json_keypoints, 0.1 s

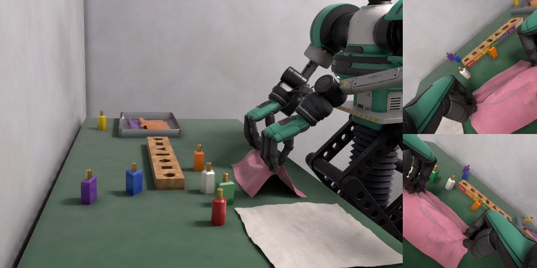R 383 40 71, 2 5 -100, 100 6 2, 0, tips 15 32 124, 21 47 125, 3 47 125, -13 47 122, -28 49 109. L 406 222 74, 2 -7 -100, -99 13 -3, 0, tips 16 -33 124, 21 -46 124, 4 -44 121, -13 -47 122, -28 -49 109. Base. Camera 765 1078 370, -19 -95 -24, -98 19 5
{"right": {"points": [380.4, 33.8, 191.2, 372.8, 39.7, 71.2, 392.8, 40.9, 71.7], "thumb": [15.2, 32.5, 123.8], "index": [21.2, 47.1, 124.6], "middle": [2.7, 46.8, 124.9], "ring": [-12.6, 47.3, 121.9], "little": [-28.0, 49.3, 109.3]}, "left": {"points": [403.7, 231.1, 193.9, 396.3, 223.7, 73.9, 416.1, 221.2, 74.5], "thumb": [16.4, -33.3, 124.2], "index": [21.2, -46.1, 124.2], "middle": [4.4, -43.7, 121.4], "ring": [-12.7, -47.0, 121.6], "little": [-28.0, -49.2, 109.4]}, "base": [0.0, 0.0, 0.000]}

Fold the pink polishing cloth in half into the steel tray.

{"right": {"points": [380.9, 31.9, 208.9, 375.7, 39.2, 88.8, 395.7, 40.0, 89.7], "thumb": [20.2, 70.1, 105.6], "index": [18.0, 26.3, 113.9], "middle": [5.0, 37.2, 119.5], "little": [-27.9, 49.3, 109.3]}, "left": {"points": [400.3, 230.6, 210.7, 396.2, 223.3, 90.6, 416.0, 220.4, 91.7], "thumb": [20.3, -71.9, 104.2], "index": [17.9, -26.4, 113.6], "middle": [4.5, -41.3, 119.8], "ring": [-12.7, -46.9, 121.6], "little": [-28.0, -49.5, 109.4]}, "base": [0.0, 0.1, 0.000]}
